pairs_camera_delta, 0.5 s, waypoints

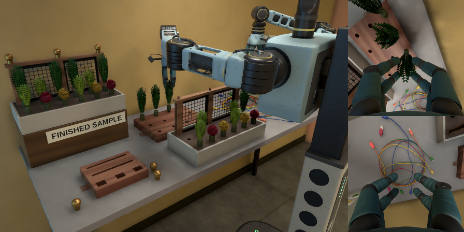R 393 -265 1314, 0 91 41, -93 15 -34, 30, tips 19 -23 131, 19 23 131, -19 23 131, -19 -24 131. L -24 -152 1238, 0 91 41, -12 -41 91, 22, tips 19 19 131, 19 -19 131, -19 -19 131, -19 19 131. Base. Camera 552, 0 -91 -41

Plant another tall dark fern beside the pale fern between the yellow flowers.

R: position x=+0 y=+0 z=+0 grip=-1 index index_x=+0 index_y=+0 index_z=+0 middle middle_x=+0 middle_y=+0 middle_z=+0 ring ring_x=+0 ring_y=+0 ring_z=+0 | L: position x=+25 y=-66 z=-55 rotation rx=-0.1 ry=+4.7 rz=+2.1 grip=-15 thumb thumb_x=+0 thumb_y=-3 thumb_z=-1 index index_x=+0 index_y=+6 index_z=-2 middle middle_x=+0 middle_y=+6 middle_z=-2 ring ring_x=+0 ring_y=-4 ring_z=-2 | base forward=+0 left=+0 turn_left=+0.0
